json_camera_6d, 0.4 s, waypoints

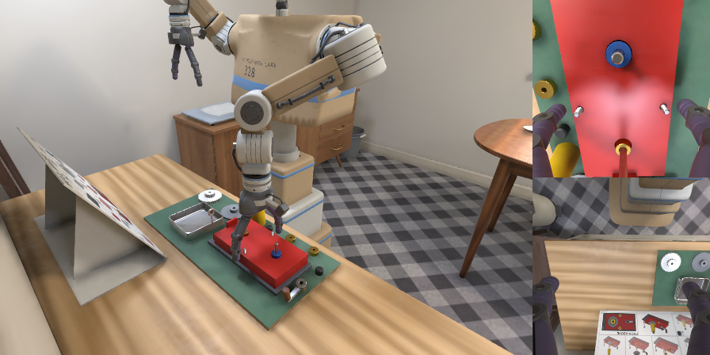R -251 -313 989, 1 88 47, 68 34 -65, 126, tips 0 -74 146, 0 74 147. L -18 147 724, 1 88 47, -71 34 -62, 118, tips 0 67 146, 0 -67 147. Base. Camera 522, 0 -88 -47
{"right": {"position": [-0.251, -0.313, 0.989], "rotation": [0.731, -0.323, 0.601, 0.683, 0.339, -0.647], "gripper": 0.126, "thumb": [0.000, -0.074, 0.146], "index": [0.000, 0.074, 0.147]}, "left": {"position": [-0.018, 0.147, 0.724], "rotation": [0.705, 0.326, -0.630, -0.709, 0.341, -0.617], "gripper": 0.118, "thumb": [0.000, 0.067, 0.146], "index": [0.000, -0.067, 0.147]}, "base": [0.000, 0.000, 0.000]}

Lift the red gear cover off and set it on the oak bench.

{"right": {"position": [-0.251, -0.313, 0.990], "rotation": [0.730, -0.321, 0.603, 0.683, 0.339, -0.647], "gripper": 0.126, "thumb": [0.000, -0.074, 0.146], "index": [0.000, 0.074, 0.147]}, "left": {"position": [-0.018, 0.158, 0.729], "rotation": [0.705, 0.334, -0.625, -0.709, 0.331, -0.623], "gripper": 0.116, "thumb": [0.000, 0.064, 0.146], "index": [0.000, -0.065, 0.147]}, "base": [0.001, 0.000, 0.000]}
